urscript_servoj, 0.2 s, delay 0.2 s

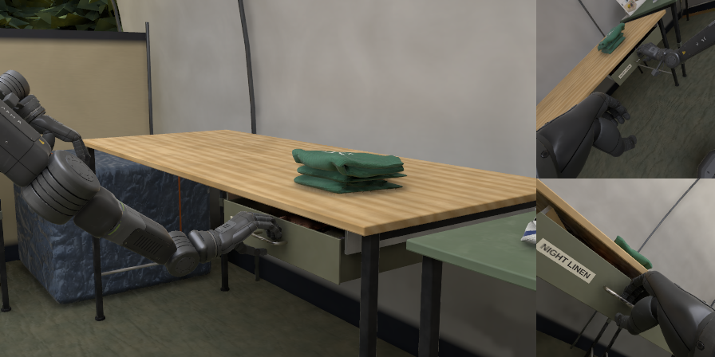R joints 46 18 -67 38 -93 -43 153, 709 -220 682, 85 -1 -53, 53 0 85, 25, tips 15 25 124, 20 65 123, 4 64 123, -12 69 122, -28 71 109. L joints 40 38 -54 140 25 -92 53, 361 83 829, 3 -7 -100, -94 33 -5, 31, tips 15 -24 124, 21 -70 125, 4 -70 125, -12 -70 122, -27 -72 109. Torso joints 231. Base. Camera 0 -1321 1062, 54 83 -18, 84 -55 0
servoj([0.8082, 0.3108, -1.1692, 0.6636, -1.6175, -0.7533, 2.6763]) # right
rq_move(190) # right
set_thumb([0.015, 0.025, 0.124]) # right
set_index([0.020, 0.065, 0.123]) # right
set_middle([0.004, 0.064, 0.123]) # right
set_ring([-0.012, 0.069, 0.122]) # right
set_little([-0.028, 0.071, 0.109]) # right
servoj([0.6905, 0.6670, -0.9348, 2.4497, 0.4355, -1.6012, 0.9269]) # left
rq_move(174) # left
set_thumb([0.015, -0.024, 0.124]) # left
set_index([0.021, -0.070, 0.125]) # left
set_middle([0.004, -0.070, 0.125]) # left
set_ring([-0.012, -0.070, 0.122]) # left
set_little([-0.027, -0.072, 0.109]) # left
set_torso([0.231])
set_base([0.000, 0.000, 0.0000])

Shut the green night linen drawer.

servoj([0.8173, 0.3116, -1.1652, 0.6668, -1.6139, -0.7433, 2.6700]) # right
rq_move(148) # right
set_index([0.021, 0.080, 0.127]) # right
set_middle([0.004, 0.081, 0.128]) # right
set_ring([-0.012, 0.070, 0.122]) # right
servoj([0.6900, 0.6675, -0.9346, 2.4484, 0.4360, -1.5994, 0.9264]) # left
rq_move(173) # left
set_thumb([0.015, -0.023, 0.124]) # left
set_middle([0.004, -0.069, 0.125]) # left
set_base([0.000, 0.000, -0.0002])
